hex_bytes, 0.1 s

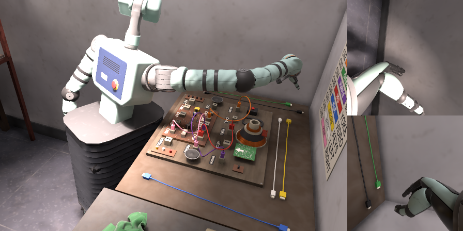R 631 654 1254, 59 81 -3, 7 -1 100, 15, tips 13 20 105, 13 59 105, 5 36 62. L -396 1077 1446, 70 -34 62, 20 -74 -64, 81, tips 13 10 103, 18 -89 104, 3 -90 105. Base. Camera 1613, 2 56 82, 100 -4 0

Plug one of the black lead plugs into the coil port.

8358069398A97968AAD02800800800800800800800800800800800800800800800000800800800800800800800800800800800800
